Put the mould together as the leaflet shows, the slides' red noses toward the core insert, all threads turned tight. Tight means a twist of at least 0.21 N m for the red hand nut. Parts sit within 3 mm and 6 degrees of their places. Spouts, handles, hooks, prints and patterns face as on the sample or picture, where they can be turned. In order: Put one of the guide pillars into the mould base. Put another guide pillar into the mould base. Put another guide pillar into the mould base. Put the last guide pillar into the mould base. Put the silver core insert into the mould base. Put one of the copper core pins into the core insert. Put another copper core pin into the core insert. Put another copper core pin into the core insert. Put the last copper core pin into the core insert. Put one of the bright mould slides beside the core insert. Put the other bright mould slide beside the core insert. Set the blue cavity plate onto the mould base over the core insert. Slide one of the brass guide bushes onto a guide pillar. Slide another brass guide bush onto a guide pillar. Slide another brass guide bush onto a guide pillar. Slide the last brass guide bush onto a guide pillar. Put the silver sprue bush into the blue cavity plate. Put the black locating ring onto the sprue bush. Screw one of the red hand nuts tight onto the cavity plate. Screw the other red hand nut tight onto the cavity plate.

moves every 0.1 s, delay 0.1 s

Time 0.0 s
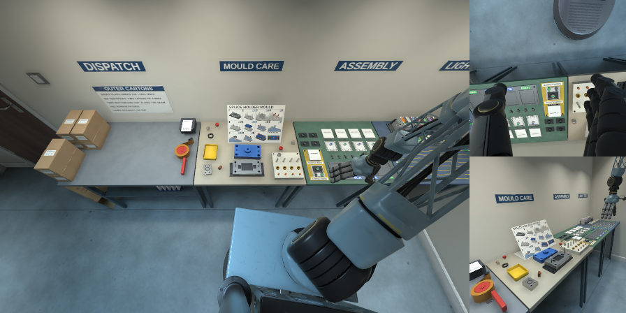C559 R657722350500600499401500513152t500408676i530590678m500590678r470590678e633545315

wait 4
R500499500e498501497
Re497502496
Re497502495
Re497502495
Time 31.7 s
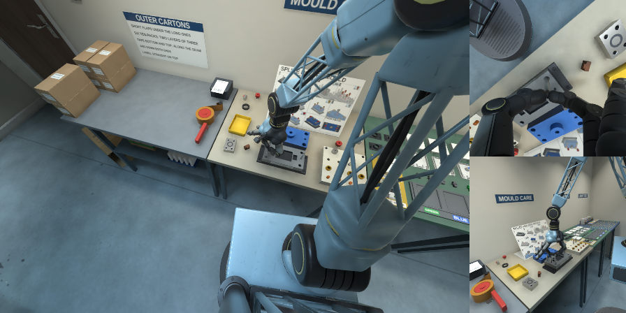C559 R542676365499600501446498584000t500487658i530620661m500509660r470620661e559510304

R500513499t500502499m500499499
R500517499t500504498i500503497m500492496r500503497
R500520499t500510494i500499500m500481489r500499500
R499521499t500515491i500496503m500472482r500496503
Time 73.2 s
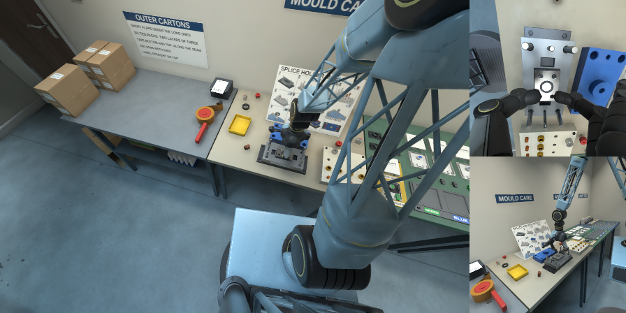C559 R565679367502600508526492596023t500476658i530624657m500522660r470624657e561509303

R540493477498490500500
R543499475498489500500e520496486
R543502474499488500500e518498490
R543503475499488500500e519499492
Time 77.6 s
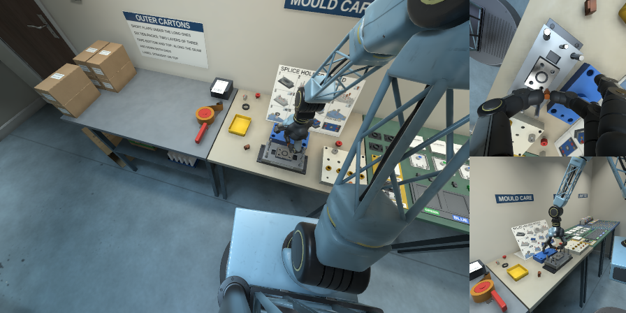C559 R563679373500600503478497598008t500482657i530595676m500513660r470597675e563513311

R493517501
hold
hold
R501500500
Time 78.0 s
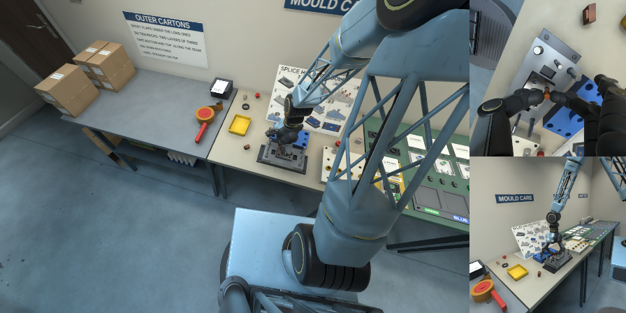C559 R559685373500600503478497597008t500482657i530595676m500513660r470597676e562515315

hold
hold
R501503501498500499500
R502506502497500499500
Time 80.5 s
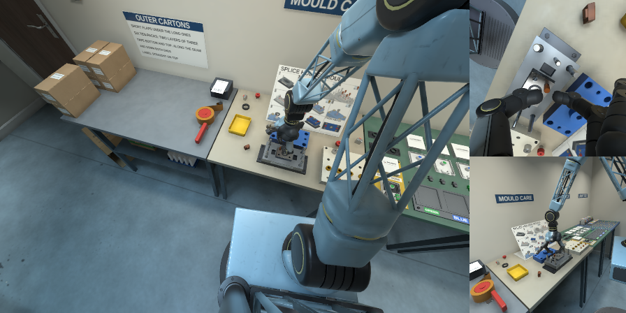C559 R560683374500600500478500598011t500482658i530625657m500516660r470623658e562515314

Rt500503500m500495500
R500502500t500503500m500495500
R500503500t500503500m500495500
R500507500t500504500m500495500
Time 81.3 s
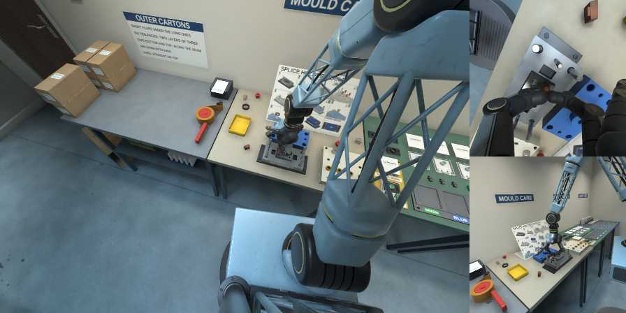C559 R560687374499600502478498597000t500489657i530624657m500508660r470624657e563517318

R501515500t500512493i500495504m500478486r500493506
R501517500t500517490i500492507m500471480
R500519499i500493506m500472482r500492506
R500519500t500516493i500494504m500474484r500492506
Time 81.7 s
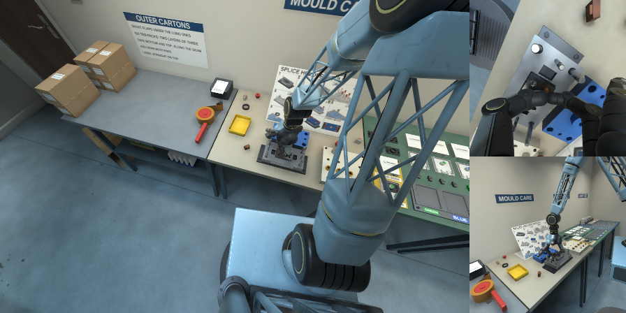C559 R560689374500600502478498597000t500489653i530616665m500506654r470618662e563517320

Ri500494504m500474486r500492506
Rr500492505
Rr500492505
R500516500t500515494i500505497r500493504
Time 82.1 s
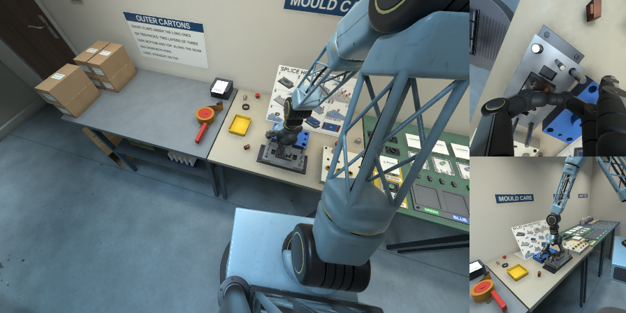C559 R560689374500600502478498597000t500489652i530605672m500506654r470609669e563517320

R500505500t500509498m500483493r500501499
R500494500t500496503i500513490m500502502r500512492
R500486500t500487505i500517487m500516505r500516489
R502480498t500487503i500515488m500517503r500515488
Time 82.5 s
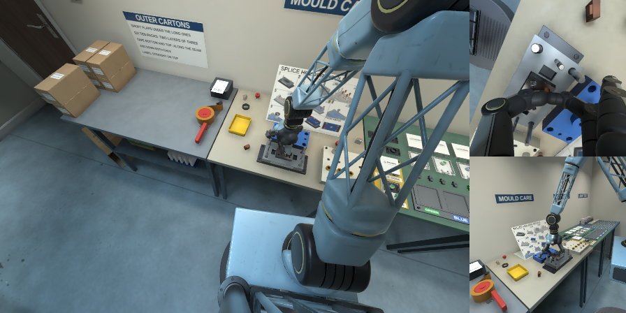C559 R560687374499600502478498597000t500487655i530611668m500507657r470612667e563516316

R511476493500498500500i500512490r500510492
R522476487500496500500i500505496m500506501
R535483479500495500500i500504496
R543492475500495500500
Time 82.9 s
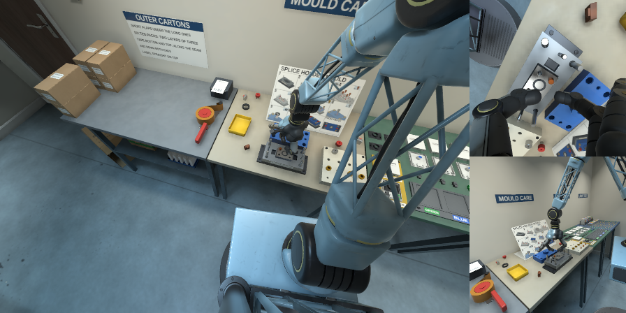C559 R566677370499600502474498597023t500476657i530623659m500522660r470625657e566510305

R547499473500494500500i500502498
R547501472500493500500
R547503471500493500500
R547504472500493499500
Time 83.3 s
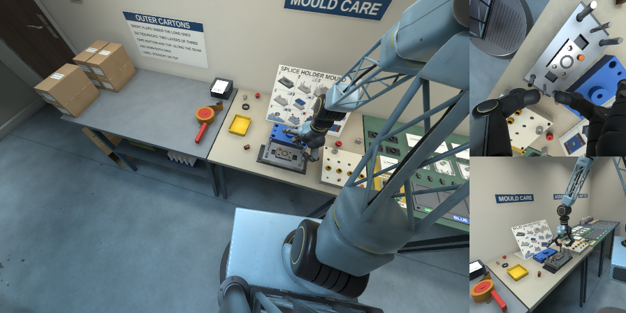C559 R585677359499600503465497594024t500475658i530625657m500522660r470625657e576508298

R547504472500493499500
R547503472500493499500
R547505472499493500500
R547508472499493500500
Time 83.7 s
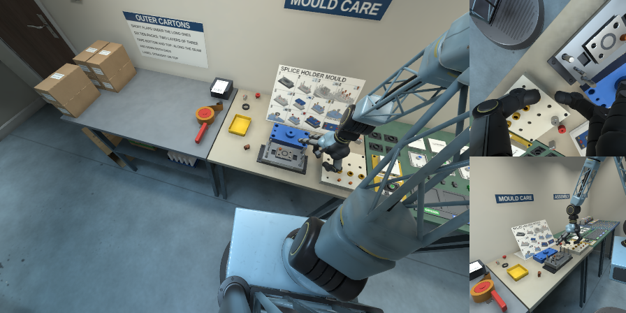C559 R605678347498600503456497590024t500475658i530625657m500522660r470625657e585508292

R545514474500494499500
R540520475500495499500
R528526483500495499500
R517527491
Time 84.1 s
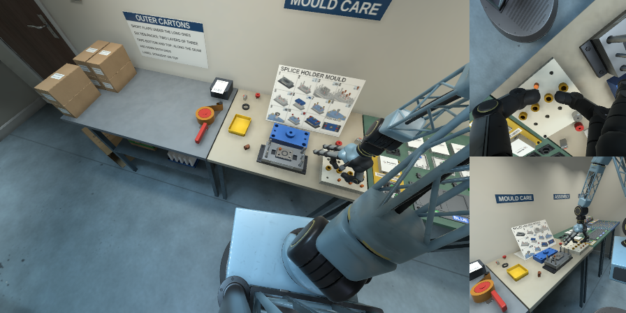C559 R622685336498600503448497585024t500475658i530625657m500522660r470625657e598513293

R507518496500498499500
hold
hold
hold
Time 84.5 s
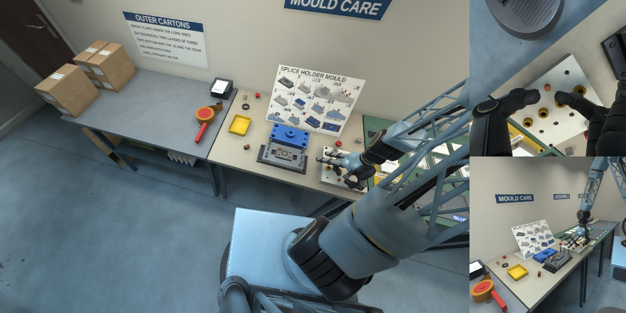C559 R625691335498600503445497584024t500475658i530625657m500522660r470625657e602515295

hold
hold
R498509500499501500500t500504500m500497500
R498518500t500505500m500495500
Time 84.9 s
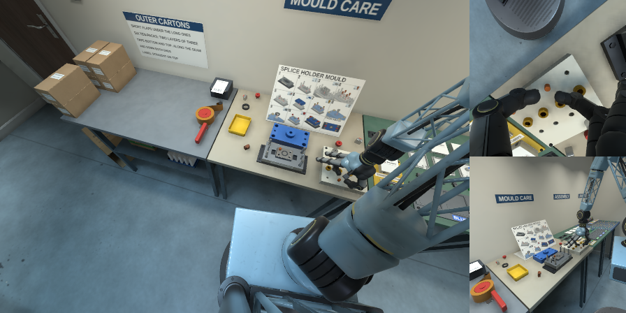C559 R625691335498600503446497584024t500475658i530625657m500522660r470625657e603516297

R499518500t500505500
R500511500t500504500m500495500
R499505500t500503500m500495500
Rt500503500m500495500
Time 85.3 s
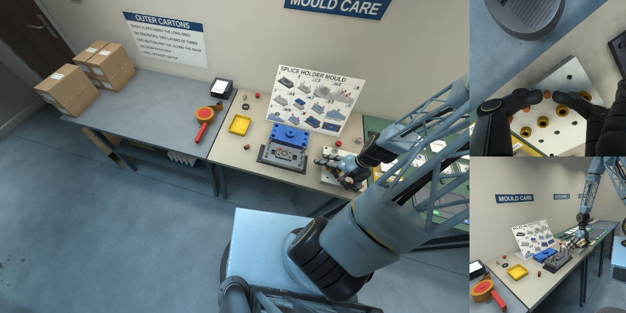C559 R625697335498600502446498584012t500481657i530625657m500516660r470625657e605519302

Rm500495500
R500501500t500499500i500499501m500498499
R500499500t500501499i500494505m500496497r500497503
R500495500t500503498i500493506m500493495r500493506
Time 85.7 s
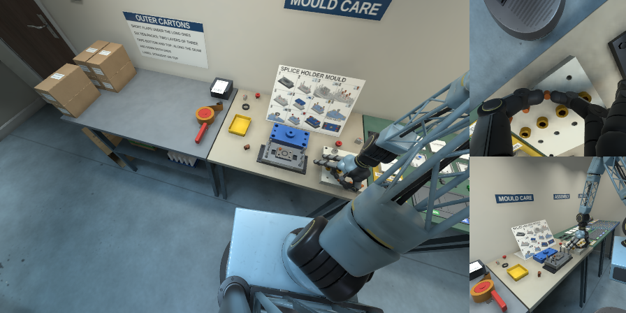C559 R624697335498600502446498584010t500481657i530625657m500514660r470625657e605519301

R500487499i500493506m500493496r500490508
R499479500t500505498i500492506m500492497
R497469501i500492506m500493497r500492506
R494460503i500492506r500492505
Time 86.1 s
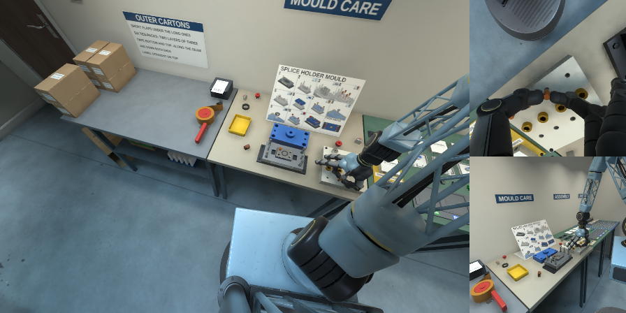C559 R624691335498600502446497584008t500481657i530615665m500513659r470615665e600514295

R486456507t500505498i500492505m500492497r500492505
R476457512i500492505r500492505
R465467517i500493504r500492505
R457477520i500492504r500492505
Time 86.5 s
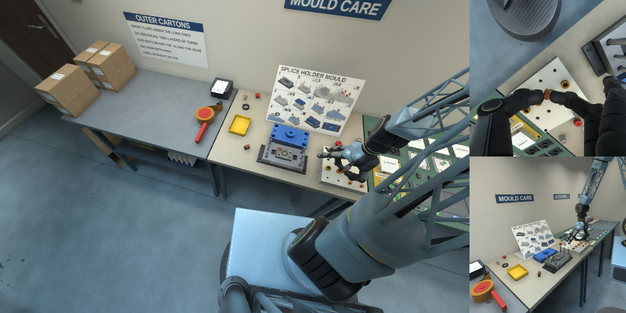C559 R617673339499600502446498584008t500482657i530606671m500513660r470606671e584506283

R452489523
R450496524i500494503
R449500524i500494502r500499500
R450501524
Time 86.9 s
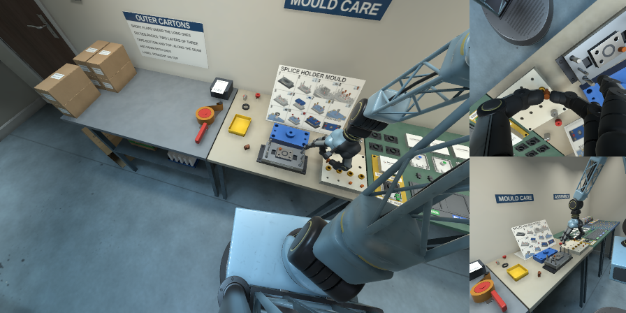C559 R597669348499600502446498584008t500482657i530598675m500513660r470599675e576505285

R450501524
R450501523r500498501
R450503523
R451508523
